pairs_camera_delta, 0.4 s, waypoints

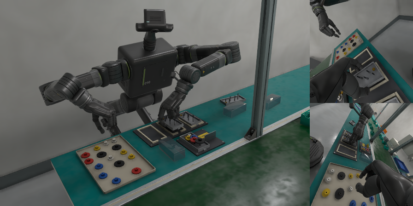R -178 99 1074, 7 90 42, 98 -14 14, 9, tips 15 30 124, 15 64 126, 6 44 74, -10 40 66, -22 39 59. L 67 78 1277, 7 90 43, 84 -28 46, 53, tips 15 -13 124, 23 -80 125, 6 -80 125, -10 -42 56, -22 -42 51. Base. Camera 661, -7 -90 -43

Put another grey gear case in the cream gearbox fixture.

R: position x=+0 y=+0 z=+0 rotation rx=+0.0 ry=+0.0 rz=+0.1 grip=+1 thumb thumb_x=+0 thumb_y=+0 thumb_z=+0 index index_x=+0 index_y=+0 index_z=+0 middle middle_x=+0 middle_y=+0 middle_z=+0 ring ring_x=+0 ring_y=+0 ring_z=+0 little little_x=+0 little_y=+0 little_z=+0 | L: position x=+1 y=+1 z=+1 grip=-15 thumb thumb_x=+1 thumb_y=-22 thumb_z=-3 index index_x=-1 index_y=+11 index_z=-2 middle middle_x=+0 middle_y=+11 middle_z=-3 ring ring_x=+0 ring_y=+0 ring_z=+0 little little_x=+1 little_y=+1 little_z=+1 | base forward=+0 left=+0 turn_left=+0.0
